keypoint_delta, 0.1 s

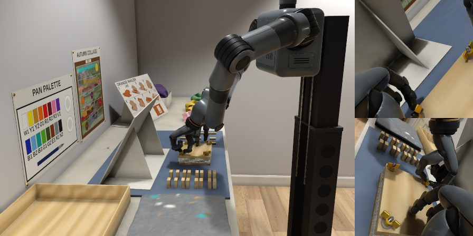R 94 495 1463, -3 100 -4, -58 -5 -82, 49, tips 16 2 123, 28 91 125, 6 44 75, -13 41 67. L 5 501 1325, 0 100 -2, 92 -1 -40, 2, tips 18 -32 108, 25 -56 109, 6 -44 66, -13 -41 59. Base. Camera 557, -1 26 97, 100 2 0

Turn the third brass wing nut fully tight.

R498514496509496515503503507t500500500i500504501m500500499r500500499 L494501499494500499507500504t499498499i500502499m500500501r500499499 B500500500
